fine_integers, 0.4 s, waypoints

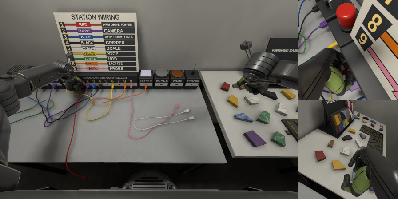R 483 -418 1025, 34 4 -94, 9 -100 0, 11, tips 17 28 106, 18 65 108, 7 43 74, -10 40 66, -22 39 59. L 648 432 862, 29 -41 -86, -10 -91 40, 0, tips 18 -38 105, 18 -59 107, 7 -45 63, -10 -43 56, -22 -42 51. Base. Head 0 51. Camera 100 1 1415, 62 0 -78, 0 -100 0
48330,-41823,102456,-30721,-1413,-5363,1099,1678,2822,10584,1755,6533,10751,663,4309,7368,-986,4000,6613,-2158,3933,5942,64755,43197,86177,26867,-461,4315,0,1767,-3752,10513,1822,-5936,10745,678,-4505,6308,-1032,-4258,5562,-2195,-4194,5084,0,0,0,15,8970

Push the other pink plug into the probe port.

48287,-41889,102471,-30729,-1410,-5381,1094,1683,2897,10556,1837,6518,10755,662,4328,7346,-993,3995,6562,-2091,3934,5877,64682,43118,86356,26868,-500,4319,572,1772,-3244,10589,1812,-6368,10733,679,-4514,6310,-1046,-4286,5522,-2119,-4112,5175,0,0,0,17,8970
